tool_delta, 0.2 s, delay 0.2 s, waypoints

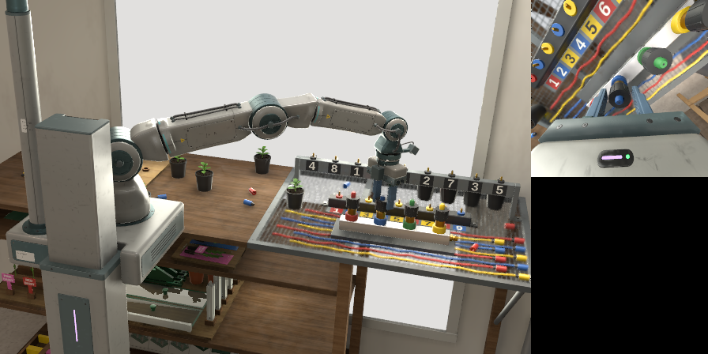R 357 850 1788, 0 100 -2, 56 -1 -83, 45. Base. Camera 962, 1 40 92, 100 -3 0

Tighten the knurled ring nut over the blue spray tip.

R500497499500500401500 B500500500
